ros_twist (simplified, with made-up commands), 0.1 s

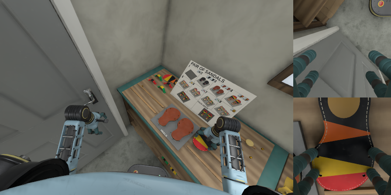R 340 -324 894, -4 5 -100, -73 -68 0, 73, tips 18 -43 131, 19 46 131, -19 47 131, -19 -45 131. L 342 314 962, 18 0 -98, -98 0 -18, 76, tips 18 47 131, 19 -46 131, -19 -46 131, -19 47 131. Base. Head 6 53. Camera 126 8 1566, 60 7 -80, 11 -99 0

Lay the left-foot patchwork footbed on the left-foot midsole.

right_twist: {linear: {x: 0.011, y: 0.016, z: 0.049}, angular: {x: 0.00, y: -0.01, z: 0.39}}
right_gripper: {position: 0.058}
right_thumb: {thumb_x: 0.000, thumb_y: 0.000, thumb_z: 0.000}
right_index: {index_x: 0.000, index_y: 0.000, index_z: 0.000}
right_middle: {middle_x: 0.000, middle_y: 0.000, middle_z: 0.000}
right_ring: {ring_x: 0.000, ring_y: 0.000, ring_z: 0.000}
left_twist: {linear: {x: 0.000, y: 0.000, z: 0.000}, angular: {x: 0.00, y: 0.00, z: 0.00}}
left_gripper: {position: 0.076}
left_thumb: {thumb_x: 0.000, thumb_y: 0.000, thumb_z: 0.000}
left_index: {index_x: 0.000, index_y: 0.000, index_z: 0.000}
left_middle: {middle_x: 0.000, middle_y: 0.000, middle_z: 0.000}
left_ring: {ring_x: 0.000, ring_y: 0.000, ring_z: 0.000}
cmd_vel: {linear: {x: 0.000, y: 0.000}, angular: {z: 0.00}}
head: {pan: 0.00, tilt: 0.00}
